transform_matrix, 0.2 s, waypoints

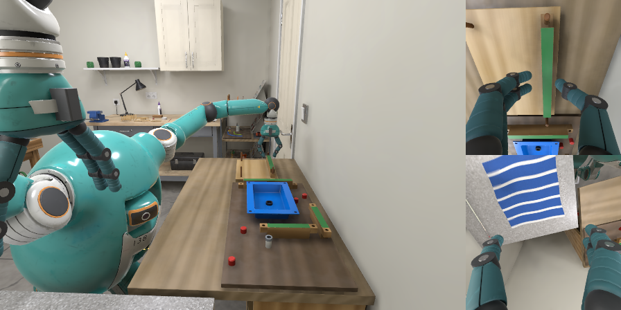R 300 -366 311, 0 0 -100, 0 100 0, 126, tips 0 -75 146, 12 74 147, -12 74 147. L 434 609 90, -1 -1 -100, 99 14 -1, 37, tips 0 28 145, 12 -26 146, -12 -26 146. Base. Camera 557 -568 454, -24 92 -30, 97 25 0
right matrix: -1.000 0.000 0.001 0.300 0.000 1.000 0.000 -0.366 -0.001 0.000 -1.000 0.311; gripper: 0.126; thumb: 0.000 -0.075 0.146; index: 0.012 0.074 0.147; middle: -0.012 0.074 0.147
left matrix: -0.139 0.990 -0.013 0.434 0.990 0.138 -0.014 0.609 -0.012 -0.015 -1.000 0.090; gripper: 0.037; thumb: 0.000 0.028 0.145; index: 0.012 -0.026 0.146; middle: -0.012 -0.026 0.146
base: 0.000 0.000 0.000

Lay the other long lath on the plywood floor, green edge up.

left matrix: 0.018 1.000 -0.012 0.426 1.000 -0.018 -0.015 0.583 -0.015 -0.012 -1.000 0.101; index: 0.012 -0.027 0.146; middle: -0.012 -0.027 0.146
base: 0.000 0.000 -0.001
